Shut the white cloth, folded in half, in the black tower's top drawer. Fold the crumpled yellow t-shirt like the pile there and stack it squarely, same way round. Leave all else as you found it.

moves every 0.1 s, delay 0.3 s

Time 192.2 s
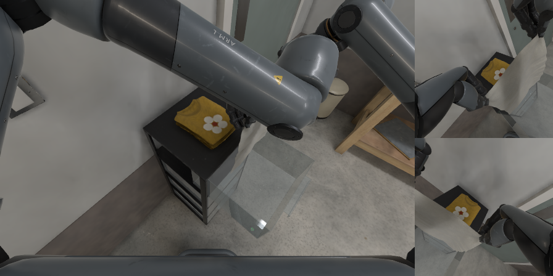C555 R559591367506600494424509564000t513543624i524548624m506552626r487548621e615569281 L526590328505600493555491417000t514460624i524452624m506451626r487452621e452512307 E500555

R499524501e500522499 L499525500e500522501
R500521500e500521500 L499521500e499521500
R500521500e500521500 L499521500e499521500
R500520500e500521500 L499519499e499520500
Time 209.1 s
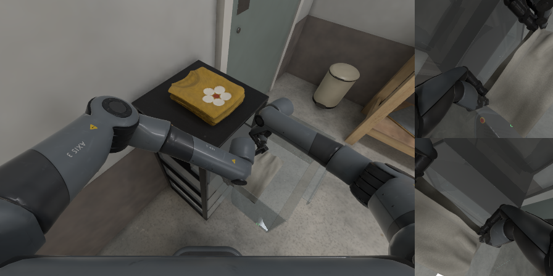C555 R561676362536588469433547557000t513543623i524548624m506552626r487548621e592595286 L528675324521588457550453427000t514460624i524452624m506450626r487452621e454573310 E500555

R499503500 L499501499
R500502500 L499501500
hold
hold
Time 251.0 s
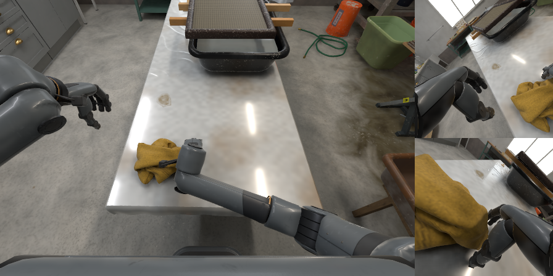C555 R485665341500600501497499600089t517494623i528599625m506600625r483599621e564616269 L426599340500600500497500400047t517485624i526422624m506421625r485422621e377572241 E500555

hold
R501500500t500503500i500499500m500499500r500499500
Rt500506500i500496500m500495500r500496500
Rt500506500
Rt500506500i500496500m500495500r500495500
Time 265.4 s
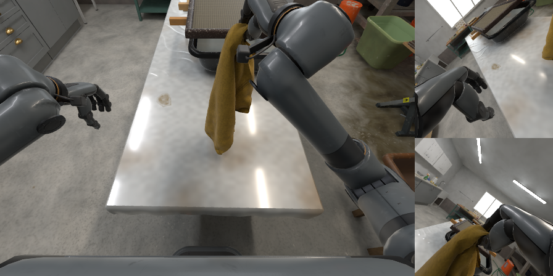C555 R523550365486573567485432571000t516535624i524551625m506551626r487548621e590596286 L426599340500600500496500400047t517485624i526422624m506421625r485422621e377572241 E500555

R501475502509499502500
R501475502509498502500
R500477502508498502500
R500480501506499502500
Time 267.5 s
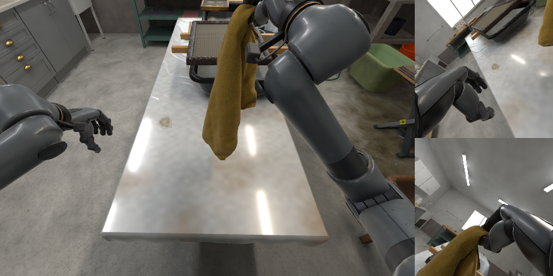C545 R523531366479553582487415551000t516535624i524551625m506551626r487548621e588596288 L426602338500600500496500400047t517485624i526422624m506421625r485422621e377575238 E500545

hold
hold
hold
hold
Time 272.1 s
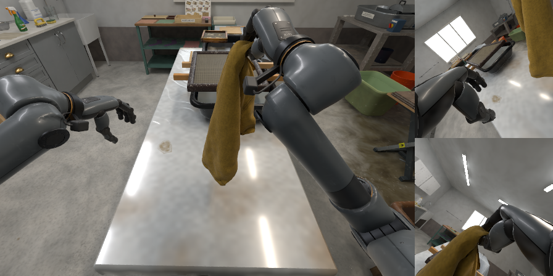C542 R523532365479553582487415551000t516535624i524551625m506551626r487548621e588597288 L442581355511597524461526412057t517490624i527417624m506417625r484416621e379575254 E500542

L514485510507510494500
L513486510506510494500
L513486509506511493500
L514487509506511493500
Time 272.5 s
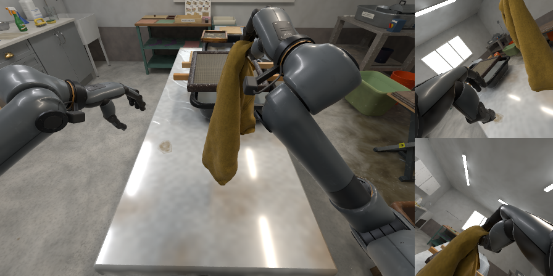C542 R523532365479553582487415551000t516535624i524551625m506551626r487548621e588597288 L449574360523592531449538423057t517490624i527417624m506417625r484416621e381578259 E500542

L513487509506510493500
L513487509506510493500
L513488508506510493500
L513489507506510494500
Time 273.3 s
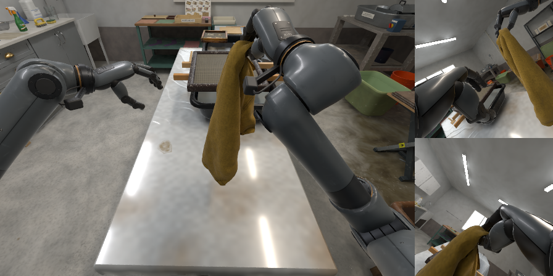C542 R523532365479553582487415551000t516535624i524551625m506551626r487548621e588597288 L461563368550579534438561450057t517490624i527417624m506417625r484416621e389584271 E500542

L510494504505509494500
L508495503504508495500
L506497501504506496500
L505498500503504497500
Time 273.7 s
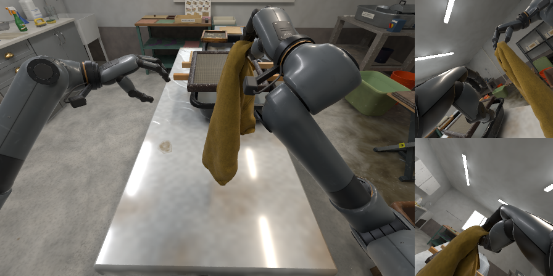C542 R523532365479553582487415551000t516535624i524551625m506551626r487548621e588597288 L467560370563571532438570465057t517490624i527417624m506417625r484416621e396588277 E500542

L503499500
L501499500500501500500
hold
hold
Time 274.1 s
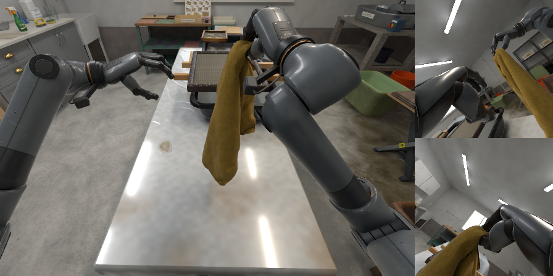C542 R523532365479553582487415551000t516535624i524551625m506551626r487548621e588597288 L469559371568567531439574473057t517490624i527417624m506417625r484416621e399590279 E500542

R499499500500501500500 L497502498499499498500
R498498501500502500500 L493505497499497496500
R496497502500503500500 L490508495499496495500
R495497503500504500500 L487510494498495494500
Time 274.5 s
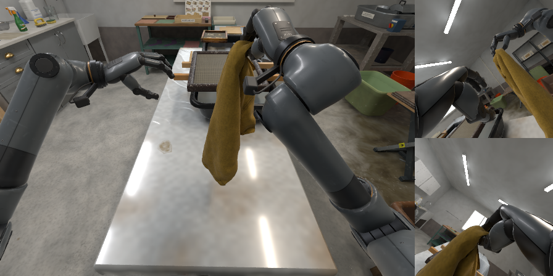C542 R523532365480553582487415551000t516535624i524551625m506551626r487548621e588597288 L469559370568567530440575472057t517490624i527417624m506417625r484416621e399590278 E500542

R495496503500504500500 L486512493497494492500e495513476
R495495503500505500500 L485513492497493491500
R495495504500505500500 L485514491497493491500
R494496504501505500500 L486514492497493490500
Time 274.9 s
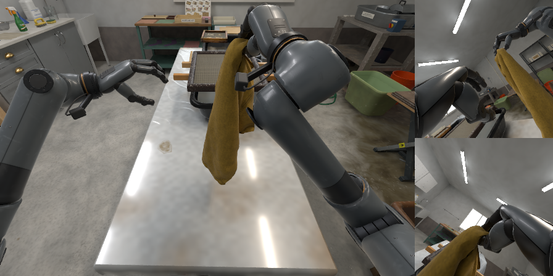C542 R521531367484553583490415552000t516535624i524551625m506551626r487548621e585595291 L464563368572561534449579466057t517490624i527417624m506417625r484416621e397596270 E500542

R494496504501505500500 L487513493497493490500
R495495504500505500500 L488514492497493491500
R495495504500505500500 L489514492497493491500
R494495503500505501500 L490513493497493491500
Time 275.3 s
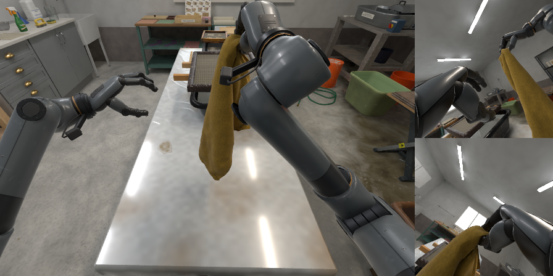C542 R519529369491552585494415552000t516535624i524551625m506551626r487548621e581593294 L458569365576552540466584457057t517490624i527417624m506417625r484416621e397603259 E500542

R494496504500506500500 L491513493497493491500
R494495504500505500500 L491514494496493491500
R495495504500505500500 L492514494497493490500
R495496504500505500500 L493513494497493490500
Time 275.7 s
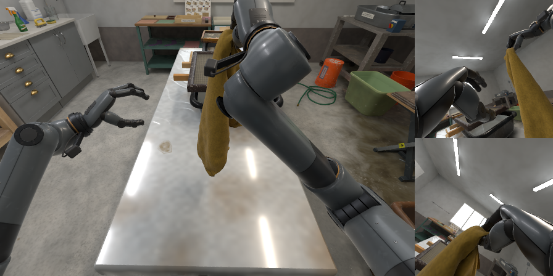C542 R517527370497552585498415552000t516535624i524551625m506551626r487548621e576590298 L453575362578543546482585451057t517490624i527417624m506417625r484416621e400609248 E500542

R494495504501505500500 L494513495497493491500
R495495504500505500500e493490508 L494514495497493491500
R494496504500505500500 L495514495497493491500
R494495504500505500500 L496513496497493491500
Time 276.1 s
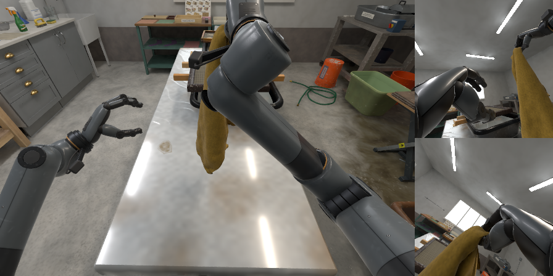C542 R515525372504552585502414552000t515535624i524551625m506551626r487548621e572587301 L450580360578534553500584446057t517490624i527417624m506417625r484416621e404614239 E500542

R494495504500505500500 L497513497497493491500
R495495504500505500500 L498513497497492491500
R494495504500505500500 L499513497497492491500
R495496504500505500500 L500513497497493491500
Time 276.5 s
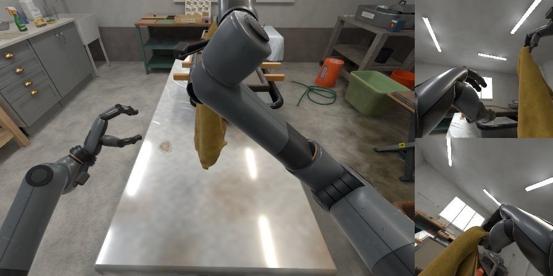C542 R512523374511552585506415552000t515535623i524551625m506551626r487548621e568582304 L447586358576526560518580443057t517490624i527417624m506417625r484416621e409617231 E500542

R495495504501505500500 L500513498497493491500e503500488
R494496504501505500500 L501513499497493491500e495496490
R494495504500505500500 L501513500496493491500
R494495504500505500500 L502513499497493490500
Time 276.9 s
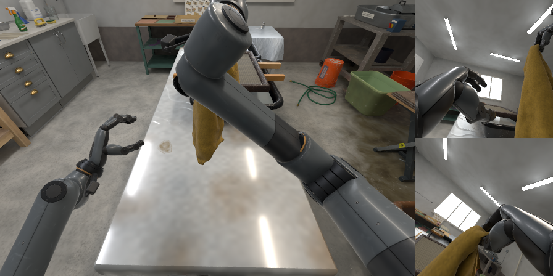C542 R510521376517552584510414551000t515535623i524551625m506551626r487548621e564579307 L447591357572518567535574442057t517490624i527417624m506417625r484416621e412618225 E500542

R493495504500505500500 L502514499497493491500
R495496504500505500500 L504513499496492491500
R496496504500505500500 L505512499496493491500
R494495504500505500500 L506512500497493491500
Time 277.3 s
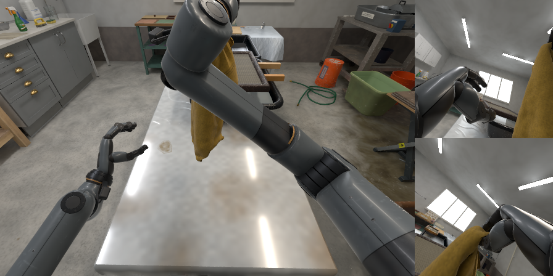C542 R508519378524551583514414549000t515535623i524551625m506552626r487548621e559575308 L448597357566511574551565444057t517490624i527417624m506417625r484416621e406614223 E500542

R494495504500505500500 L507512500497493491500
R495495504501505500500 L508512500497493491500
R495496504501505500500 L509512500497493491500
R494496504500505500500 L511512500497493491500
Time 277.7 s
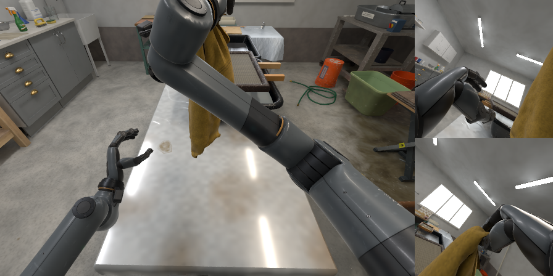C542 R505517380530551580518414548000t515535623i524551625m506552626r487548621e554571310 L450602357559506580566554447057t517490624i527417624m506417625r484416621e408615223 E500542

R494496504500505500500 L511512500497493491500
R494495504500505500500 L511511500497493491500
R495495504500505500500 L512511500497493491500
R495495504500505501500 L513511500497493491500
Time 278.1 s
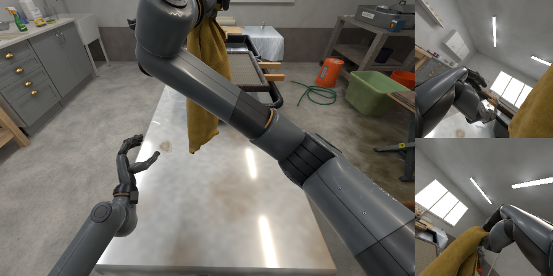C542 R503516381537551578521414546000t515535623i524551625m506552626r487548621e549567310 L453607358550502586578541453057t517490624i527417624m506417625r484416621e417620222 E500542

R494495505500505500500 L514511501497493491500
R494495505500505500500 L515511501497493491500
R494496504500505500500 L515512501496493491500e517505508
R495496504501505500500 L516512501496493491500e509503513
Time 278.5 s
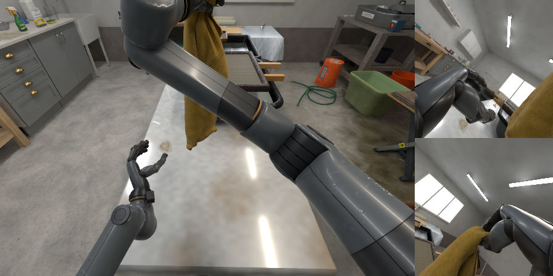C542 R501513384543551575525414544000t515535623i524551625m506552627r487548621e544562311 L459612358541500591588528461057t517490624i527417624m506417625r484416621e428624223 E500542

R494496504501505500500 L517511502497493491500e509503515
R494495504500504500500 L517511502497493491500e510503516
R495495503500504500500 L517509502497493492500e507502517
R496496503500504500500 L515507501497494493500e505501517
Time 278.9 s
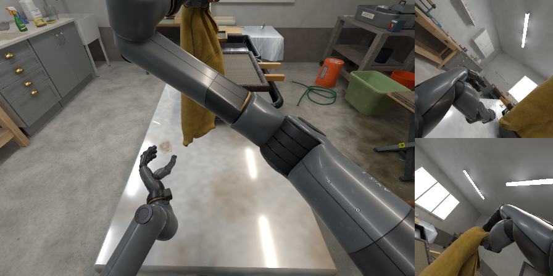C542 R499512385548550572528413542000t515535623i524550625m506552627r487548621e540558310 L464617359532499595594515469057t517490624i527417624m506417625r484416621e433625226 E500542

R497497502500503500500 L512506501498496494500e504501514
R497498502500502500500 L509505501498497496500e503501510
L505502501
hold
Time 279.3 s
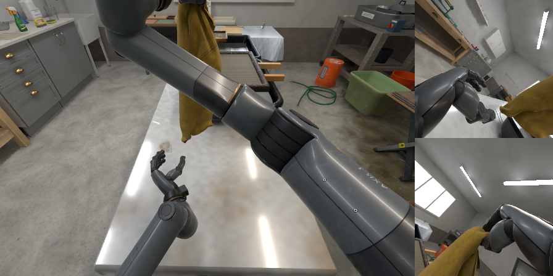C542 R497510387553550569531413540000t515535623i524550625m506552627r487548621e534553309 L471621360522500598598501478057t517490624i527417624m506417625r484416621e437627234 E500542

hold
hold
hold
hold
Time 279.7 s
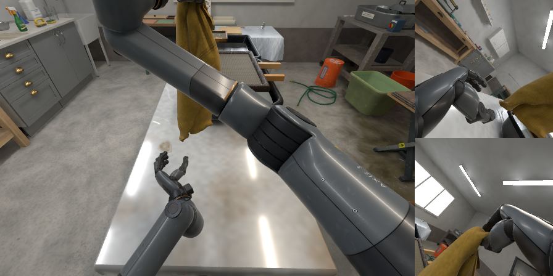C542 R497510387553550568531413539000t515535623i524550625m506552627r487548621e533552309 L472622360520500598598500480057t517490624i527417624m506417625r484416621e438627235 E500542

hold
hold
hold
hold
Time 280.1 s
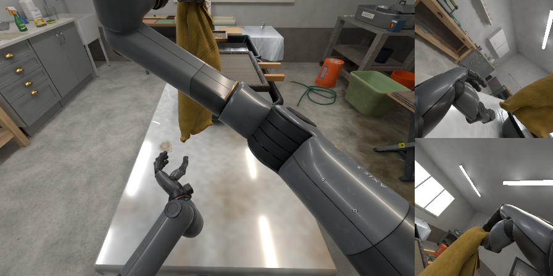C542 R497510387553550568531413539000t515535623i524550625m506552627r487548621e533552309 L472622360520500598598500480057t517490624i527417624m506417625r484416621e438627235 E500542

hold
hold
hold
hold
hold
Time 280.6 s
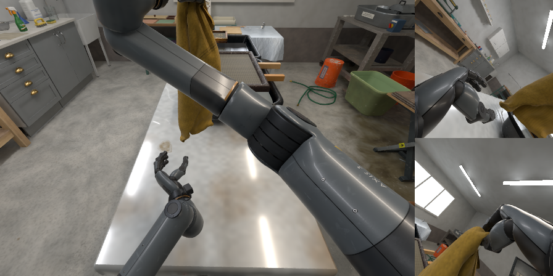C542 R497510387553550568531413539000t515535623i524550625m506552627r487548621e533552309 L472622360520500598598500480057t517490624i527417624m506417625r484416621e437627235 E500542

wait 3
L500501502502502499500e494499504
L499501505503503498500e488498508
L499501508504505498500
L499501511506506498500
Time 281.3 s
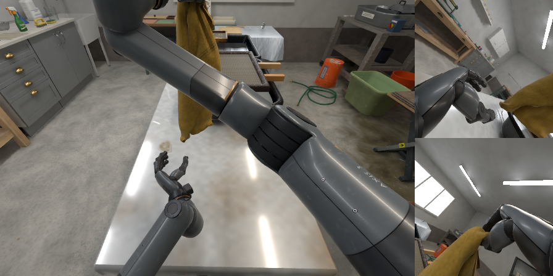C542 R497510387553550568531413539000t515535623i524550625m506552627r487548621e533552309 L472622360521500598598500479057t517490624i527417624m506417625r484416621e436626236 E500542

L499501513507508498500
L500502515508509497500
L500502516508509497500
L501502516508509497500
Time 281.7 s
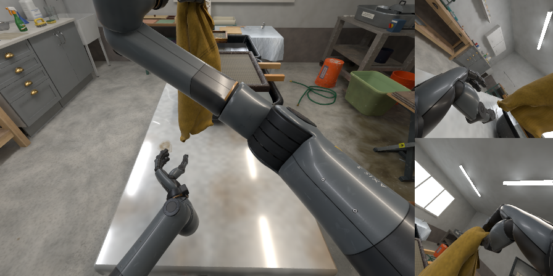C542 R497510387553550568531413539000t515535623i524550625m506552627r487548621e533552309 L472622364529492595596499471057t517490624i527417624m506417625r484416621e432625240 E500542

L502501516508509497500
L502501516507509497500
L503500515505506498500
L505499515503503499500
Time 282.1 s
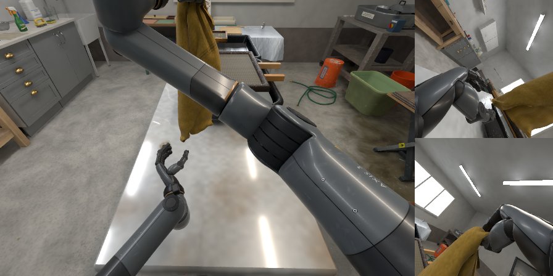C542 R497510387553550568531413539000t515535623i524550625m506552627r487548621e533552309 L473622371541479589591499458057t517490624i527417624m506417625r484416621e428624247 E500542

L507496515
L509494515
L509494514
L509495512
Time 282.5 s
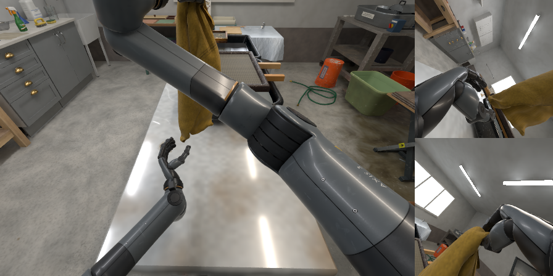C542 R497510387553550568531413539000t515535623i524550625m506552627r487548621e533552309 L475622378547471583587500451057t517490624i527417624m506417625r484416621e429623254 E500542

L507495509
L505496507
L503498504
hold
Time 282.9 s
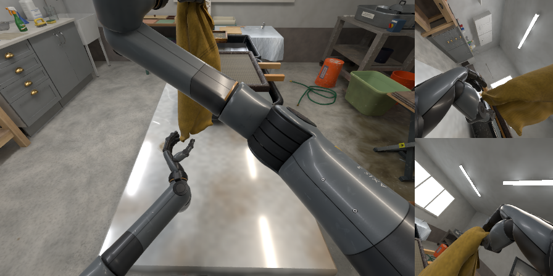C542 R497510387553550568531413539000t515535623i524550625m506552627r487548621e533552309 L478620384547471583587500451057t517490624i527417624m506417625r484416621e433622259 E500542

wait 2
Lt500494500i500505500m500505500r500505500
hold
Li500505500m500505500r500505500
Lt500496500i500505500m500506500r500505500
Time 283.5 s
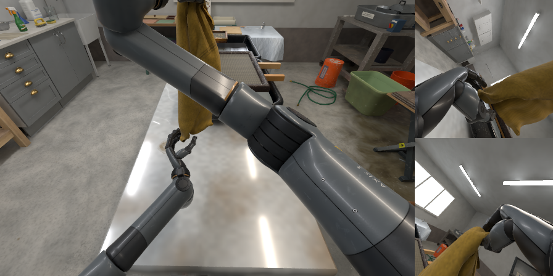C542 R497510387553550568531413539000t515535623i524550625m506552627r487548621e533552309 L479619385547472584587500451057t517490624i527417624m506417625r484416621e434622260 E500542

Lt500496500i500505500m500506500r500505500
Li500505500m500506500r500505500
Lt500496500i500504500m500506500r500505500
Lt500496500i500504500m500506500r500505500
